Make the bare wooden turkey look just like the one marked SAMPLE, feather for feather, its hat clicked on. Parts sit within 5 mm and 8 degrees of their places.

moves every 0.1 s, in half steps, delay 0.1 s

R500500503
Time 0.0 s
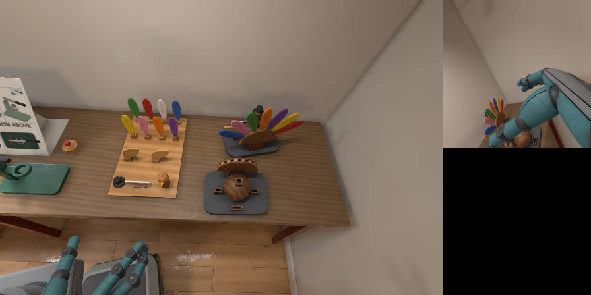C558 R466580260515526595598486489080t513490603i518589604m503590605e360583240

R501494502
R501480502e500482500
R501462502e500464500
R500446503e500450500
R500440503e500446500
R500438503e500446500
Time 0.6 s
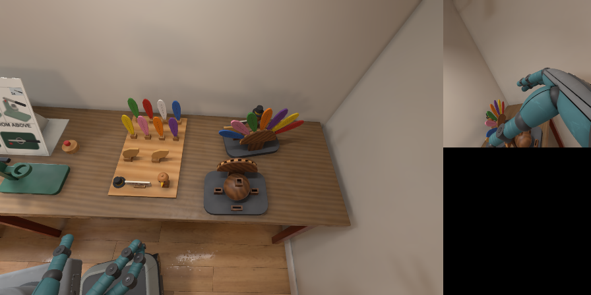C558 R466573260515526596598486489080t513490603i518589604m503590605e360576240

R500442503e500446500
R501454502e500446500
R501472502e498458501
hold
R501496504
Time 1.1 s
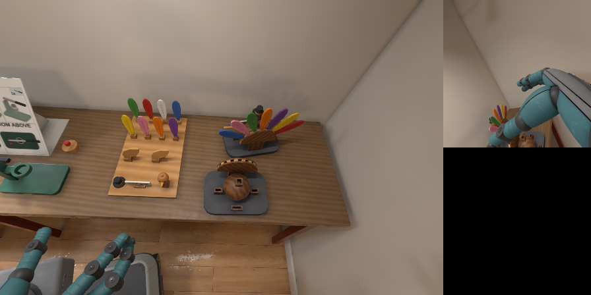C558 R466563259515526596598486489080t513490603i518589604m503590605e360567240

hold
hold
hold
R490500521491492501500t500501501i500499501m500498500
R479502544481484501500t500507501i500493501m500493500
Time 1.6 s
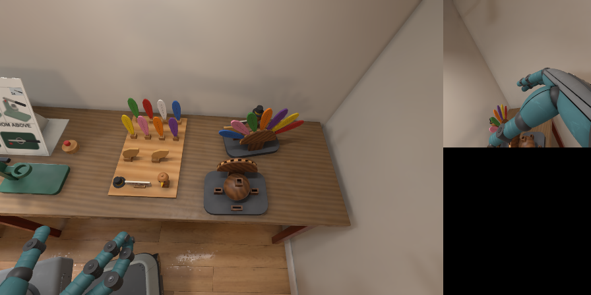C558 R466563260514526595598486489080t513490603i518589604m503590605e360566240

R469502563472474502500t500511501i500488501m500488500
R464502574470470502500t500514501i500490500m500488500
R465502576468468503500t500513500i500494499m500488500
R463504577468468503500t500505500i500493499m500495500e511496502
R463504577468468503500t500505500i500497500m500495500
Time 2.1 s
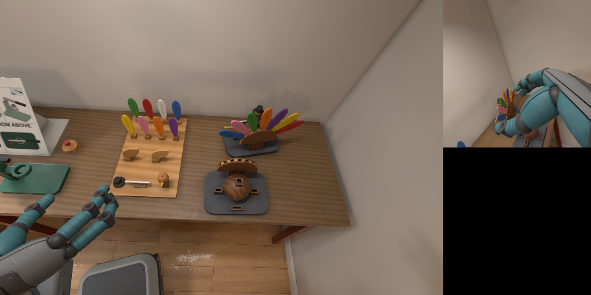C558 R459564273496545589599487511057t513505605i518576606m503574605e360566239

R463504577467468501500t500503500i500496500m500496500
R463504577467468501500t500504500i500499500m500499500
R463504577465468502500t501514499i500492500m500496500
R463504577466470504500t500501500i500499500m500499500
R463504580468470503500t500511498i500492499m500494499
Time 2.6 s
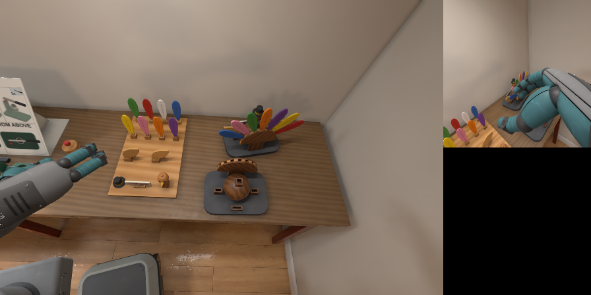C558 R451566288476565572593495536042t513514604i518568606m503570605e364565239

R463504580468468503500t499494500i500502500m500500499e542492500
R461506581468468503500m500501500
R461506581468468503500
R463504577470470502500
R473502556478478500500
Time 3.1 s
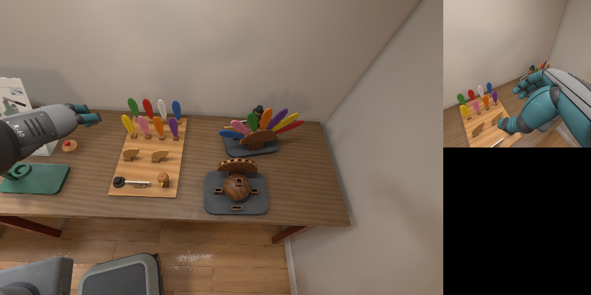C558 R442568304460579547583508556046t512510604i518569606m503569605e373563238

hold
hold
hold
hold
hold
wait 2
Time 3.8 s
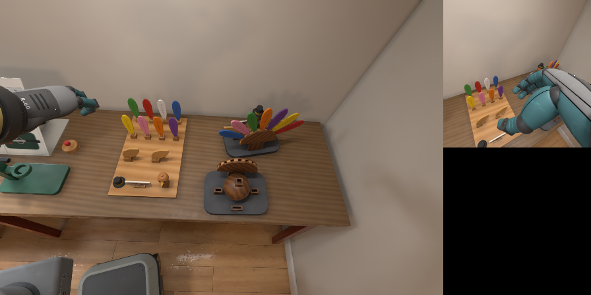C558 R440568309457582539578513561047t512510604i518569606m503570605e380562237

R501498504
hold
hold
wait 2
B497498496
B487492486
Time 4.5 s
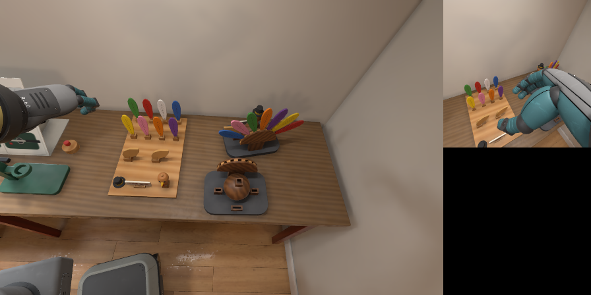C558 R440568309457582539578513561047t512510604i518569606m503570605e380562237

B474484473
B463478460
B455474451
B451472448
B453472450
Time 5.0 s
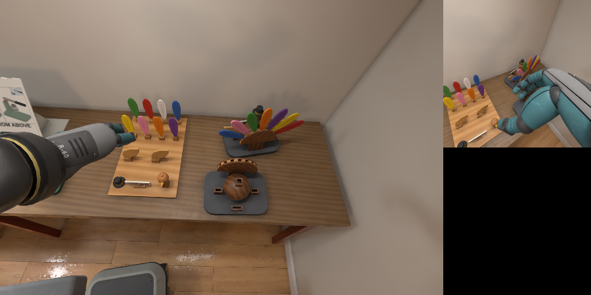C558 R462568290462582543585513552047t512510604i518569606m503570605e394562225

B459476456
B469482466
B482489480
hold
hold
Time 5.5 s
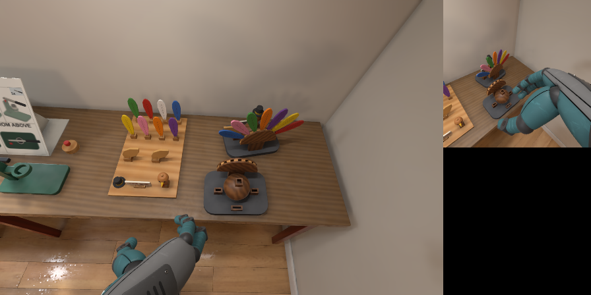C558 R486568261468581549591513539047t512510604i518569606m503570605e410562207

hold
hold
hold
hold
hold
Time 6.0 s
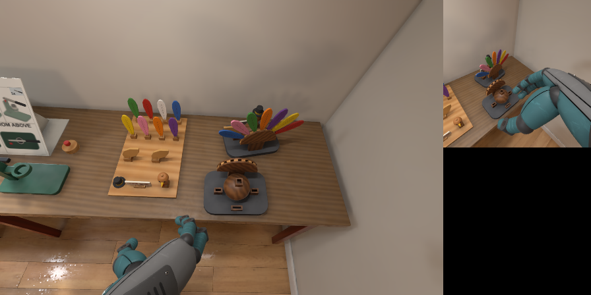C558 R486568262468582548591513539047t512510604i518569606m503570605e410562207

R483522517495494493500
R465548534492488486500
R446570552487480478500
R438582558484478474500
R433590561482474471500
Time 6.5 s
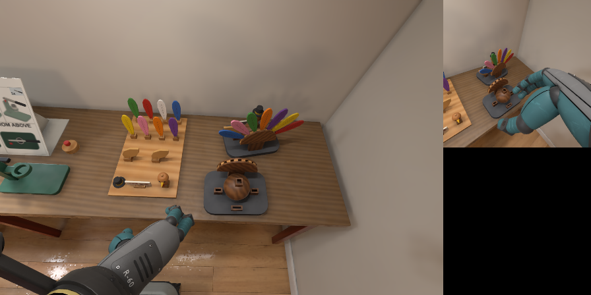C558 R479578268473587540588506547047t512510604i518569606m503570605e400563211

R430594564483474468500e418524523
R430594564482472467500e422526518
R430594564482472467500e430528512
R430594564481472469500e439526504
R431592563481472469500e447524501
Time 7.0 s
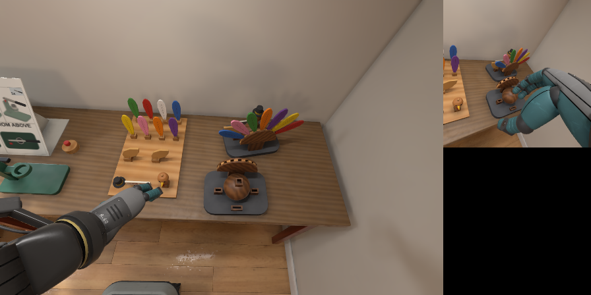C558 R466596280486596526578494562047t512509604i518569606m503570605e387567214

R433592561483472468500e453522499
R433590561483472468500
R432590560483472468500
R432590560482472467500
R434590559482472467500
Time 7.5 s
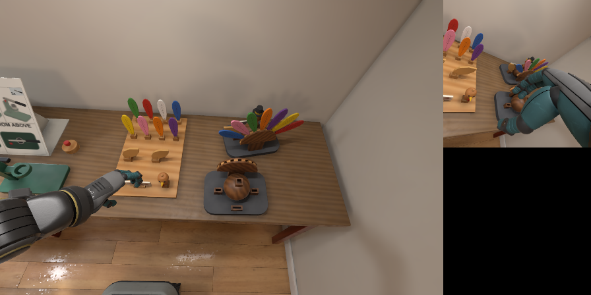C558 R452616293506599512562488578047t512509604i518569606m503570605e377572214

R432590560483472468500e471526518
R432590560483472468500
R432592560483472468500
R432594560483472468500
R432594560483472468500
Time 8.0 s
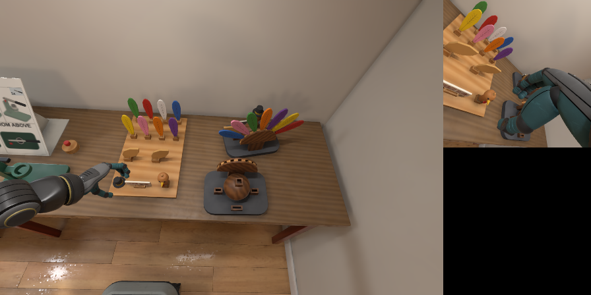C558 R438635305528596501541487590047t512509604i518569606m503570605e371578218

R431596563483472468500
R429596562483472468500
R429598562482472471500
R430600561482472471500
R434598559483474473500
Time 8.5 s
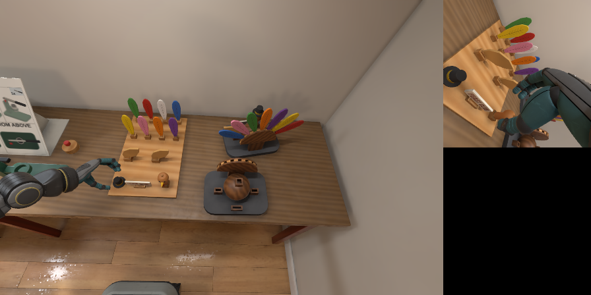C558 R423657319552585497517493598047t512509604i518569606m503570605e361595229

R440596554486476473500
R457590543489482481500
R473580531492486486500
R488554518
hold
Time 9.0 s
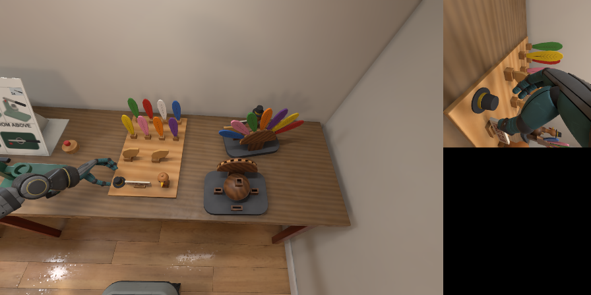C558 R414675328564576497504500600047t512509604i518569606m503570605e356611235

R500508503500498500500
hold
hold
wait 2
R503498498
hold
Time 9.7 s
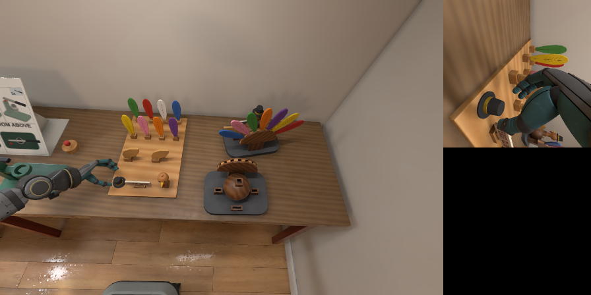C558 R414676328564576498503500600047t512509604i518569606m503570605e357612235

hold
hold
hold
R506514498
R509530496
R512540496
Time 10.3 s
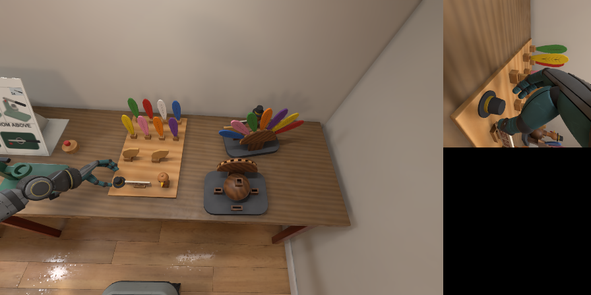C558 R414677328564576498503500600047t512509604i518569606m503570605e357612235

R512538499
R509524499
hold
hold
R503500500
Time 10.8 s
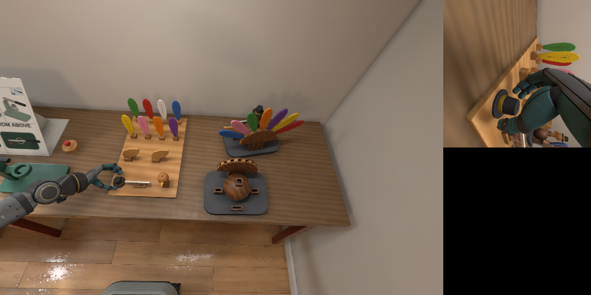C558 R416683327564576498503500600047t512509604i518569606m503570605e357614237

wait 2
Rt502514500i500487499m500489500
Ri500488500m500489501
Ri500488500m500489500
Rt501506500i500494500m500492500
Rt501504500i500495499
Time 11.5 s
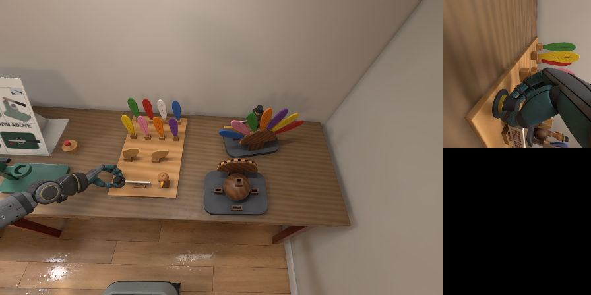C558 R416683327564576498503500600024t514521605i518558606m504558606e357614237

Rt501505500i500493499
Rt501508499i500491498m500498499
Rt501510498i500490498m500497499
Rt501512497i500489497m500497498
Rt501514496i499488496
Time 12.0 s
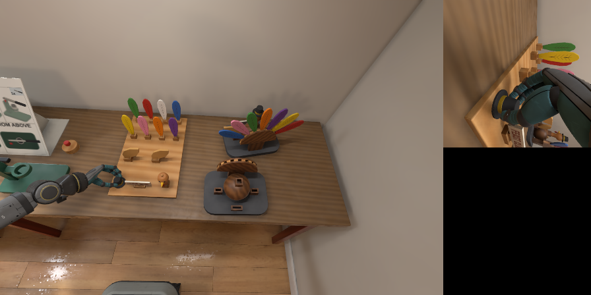C558 R416683327564576498503500600021t514522605i518555606m503555605e357614237

hold
hold
hold
R500484497500498503500
R500466493499498506500
R499446481498494511500
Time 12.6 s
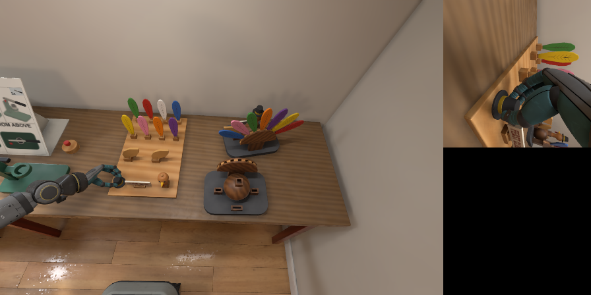C558 R416682327564577498503500600020t513522605i518555605m503554605e357613237

R499434467495492518500
R497420453492488527500e558360464
R495410440490486534500
R494404431486482539500
R495402426485482542500
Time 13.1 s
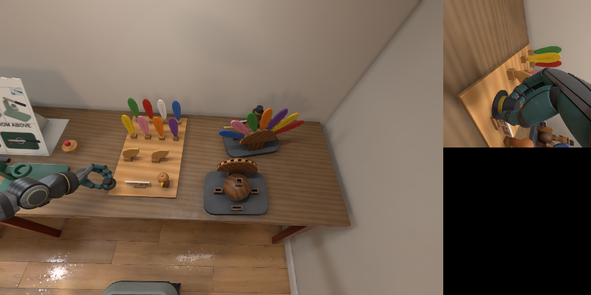C558 R414664317548588499493505600020t513522605i518555605m503554605e370583228

R496402425487482544500
R497402426487482544500
R497404426485480545500e610434413
R497406426483480546500e580458422
R501406424482482544500e537480435
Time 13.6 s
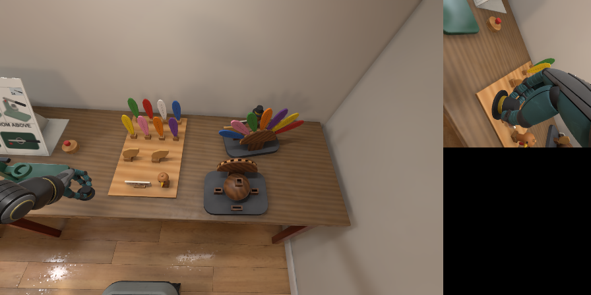C558 R412644301518598495477509597020t513522605i518555605m503554605e393565209

R508404431485484542500e507494451
R535416456
R568440489497496507500
R588480524502506486500
R593514550505514469500
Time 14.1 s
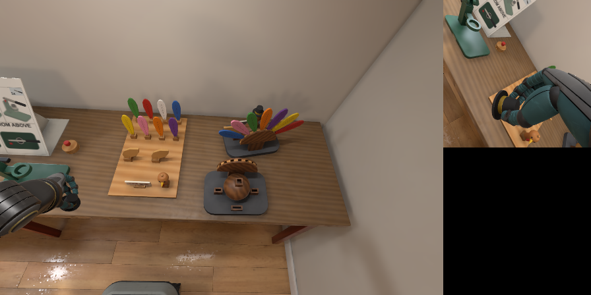C558 R418630293503600491469510594020t513522605i518555605m503554605e396563204

R583534559509516464500
R571536560511516463500
R566532559514514464500
R569534567515516462500
R572542574517516459500
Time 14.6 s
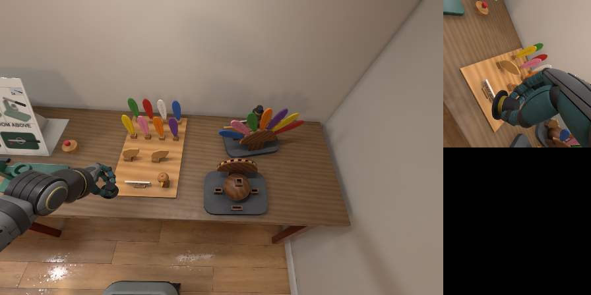C558 R435636304526596494482511598020t513522605i518555605m503554605e414562209

R575552579516516457500
R575554579515516455500
R575552577513516456500
R570552568513516459500
R559552556512514465500
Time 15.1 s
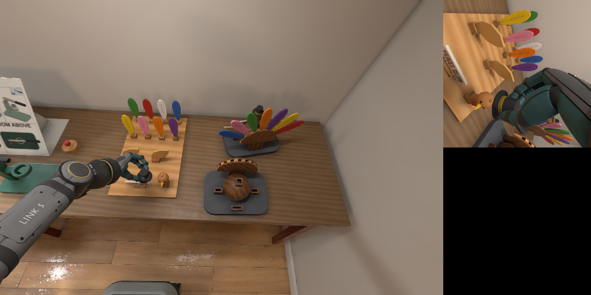C558 R454648321555583497499505600020t513522605i518555605m503554605e428570227

R544550542511510473500
R526546526
R511538512
R503524505
hold
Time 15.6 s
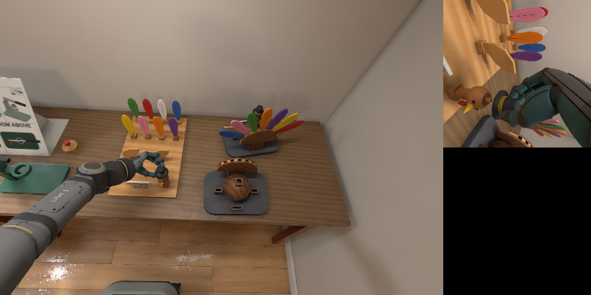C558 R460657326564576497503501600020t513522605i518555605m503554605e430576236

hold
hold
R500504500502500506500
R500510500502500510500
R500510500502502510500
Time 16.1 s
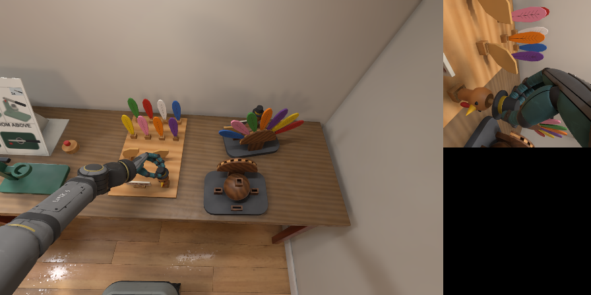C558 R460658326563577498503500600020t513522605i518555605m503554605e430576236

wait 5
R500500500
hold
hold
R498504501
R498506501
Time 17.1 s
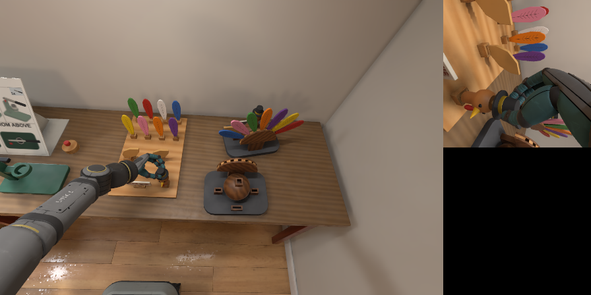C558 R460659326560580498504499600020t513522605i518555605m503554605e431576236

R500508500
R500506500
R500508500
R500510500
hold
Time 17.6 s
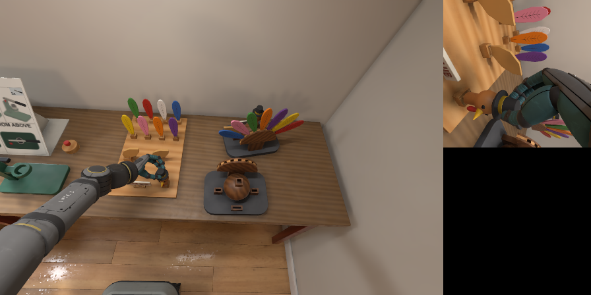C558 R460661326560580498504499600020t513522605i518555605m503554605e431577237

hold
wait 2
R502504499498498501500
R503508500
R503512500500498503500
R503512500
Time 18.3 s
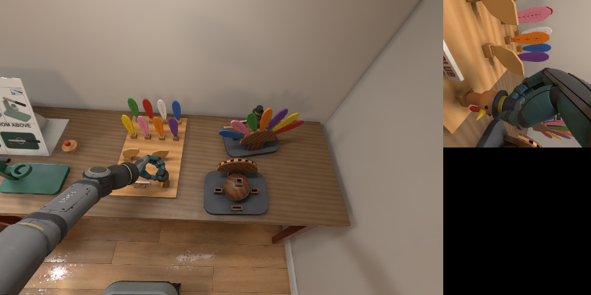C558 R460662326560580498503500600020t513522605i518555605m503554605e431577237

R502516499
R502518499
R500518500
R503518500t502505499i501500500m500500501
R503514500t503508499m500500502
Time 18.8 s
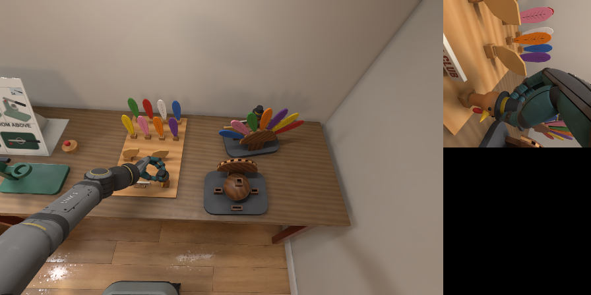C558 R460664326560580499503499600021t511521605i517554605m503555605e432578238

R503512500t504511498i501501501m501499502
R502504499t504514497i501499501m501497501
R503496498t505515497i501497501m501495499
R503486498t505515496i501494500m500492496
R503480500
